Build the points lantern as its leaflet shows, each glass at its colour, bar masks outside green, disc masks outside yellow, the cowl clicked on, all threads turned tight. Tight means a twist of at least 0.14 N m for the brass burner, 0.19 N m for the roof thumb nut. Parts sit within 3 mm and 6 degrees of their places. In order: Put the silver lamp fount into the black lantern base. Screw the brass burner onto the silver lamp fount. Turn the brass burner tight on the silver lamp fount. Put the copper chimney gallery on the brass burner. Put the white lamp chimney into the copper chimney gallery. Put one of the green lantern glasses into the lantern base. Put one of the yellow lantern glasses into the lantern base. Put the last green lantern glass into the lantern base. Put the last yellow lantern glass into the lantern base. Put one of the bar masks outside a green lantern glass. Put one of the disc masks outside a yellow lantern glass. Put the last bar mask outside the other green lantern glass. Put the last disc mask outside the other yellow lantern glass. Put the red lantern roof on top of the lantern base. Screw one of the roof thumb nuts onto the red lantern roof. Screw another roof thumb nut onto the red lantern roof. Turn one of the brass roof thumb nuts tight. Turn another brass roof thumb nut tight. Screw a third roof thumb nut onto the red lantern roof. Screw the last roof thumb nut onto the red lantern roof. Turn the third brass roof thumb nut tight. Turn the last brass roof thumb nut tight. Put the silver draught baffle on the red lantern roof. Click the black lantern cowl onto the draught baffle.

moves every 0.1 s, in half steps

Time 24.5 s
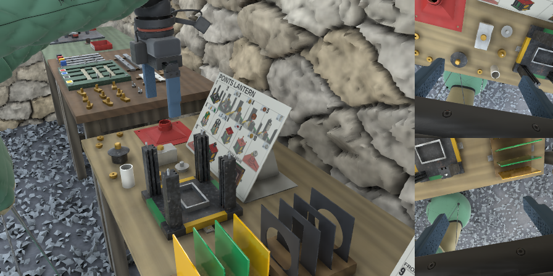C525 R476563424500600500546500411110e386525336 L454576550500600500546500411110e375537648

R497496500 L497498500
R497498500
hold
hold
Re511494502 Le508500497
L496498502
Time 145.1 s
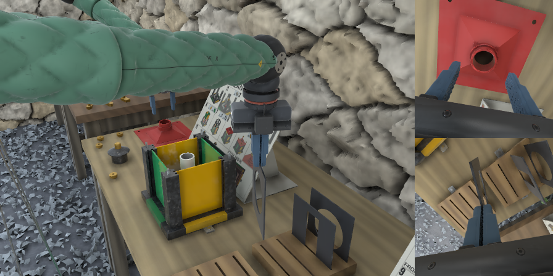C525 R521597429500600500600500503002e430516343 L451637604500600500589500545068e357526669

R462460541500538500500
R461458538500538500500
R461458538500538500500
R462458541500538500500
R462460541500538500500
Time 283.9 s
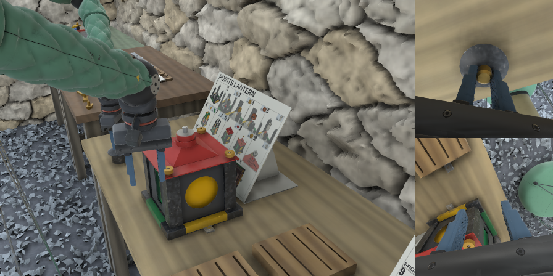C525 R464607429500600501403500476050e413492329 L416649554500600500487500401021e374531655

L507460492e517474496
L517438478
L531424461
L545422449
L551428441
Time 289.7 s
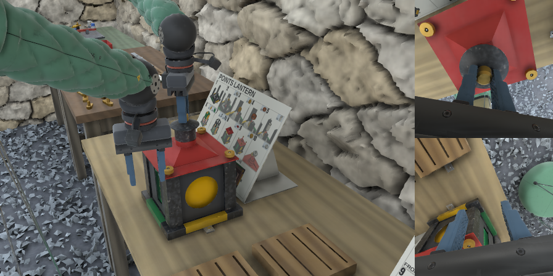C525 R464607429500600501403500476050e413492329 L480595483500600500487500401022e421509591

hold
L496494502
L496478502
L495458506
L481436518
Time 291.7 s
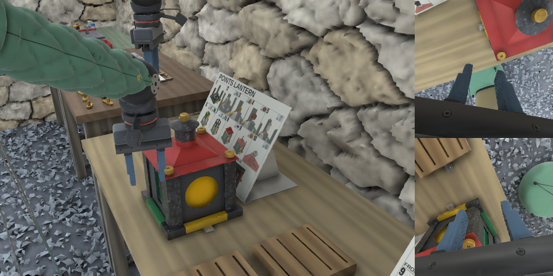C525 R464607429500600501403500476050e413492329 L460572506500600500486500401034e410494620

hold
hold
hold
hold
hold
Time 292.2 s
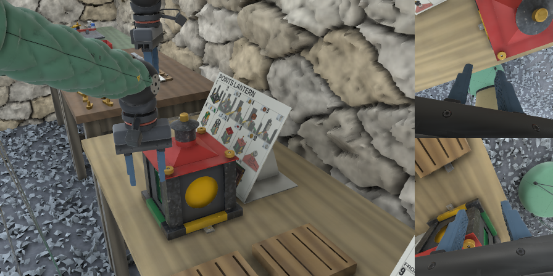C525 R464607429500600501403500476050e413492329 L460572506500600500486500401034e410494621

hold
hold
hold
hold
hold
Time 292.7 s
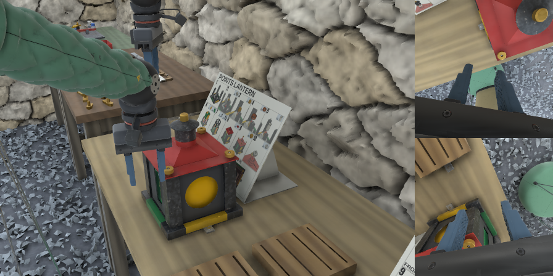C525 R464607429500600501403500476050e413492329 L460572506500600500486500401034e410494621

done
